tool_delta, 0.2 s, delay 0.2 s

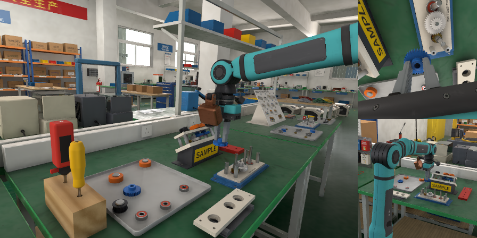R 156 202 725, -1 100 0, 75 0 -67, 21. Camera 340, 1 19 98, 100 -4 0

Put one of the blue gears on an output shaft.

R579552500500501500479
